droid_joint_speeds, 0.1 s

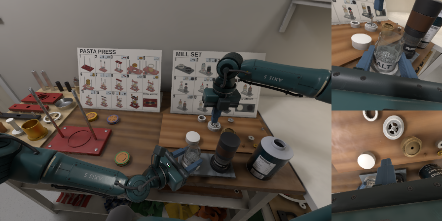R joints 88 61 -89 102 -91 89 -122, 456 -304 113, 0 0 -100, -28 -96 0, 0. L joints 76 10 -123 105 -46 -39 -56, 363 -181 55, 34 -92 -18, -94 -35 0, 51. Torso joints 335. Base. Camera 111 -22 493, 74 -20 -64, -26 -97 0

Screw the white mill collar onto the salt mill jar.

[-0.05, -0.09, 0.01, -0.62, -0.03, -0.04, -0.76, 0.64, 0.00, 0.00, 0.00, 0.01, 0.00, -0.01, -0.01, 0.62, 0.000, 0.000, 0.000, 0.00]
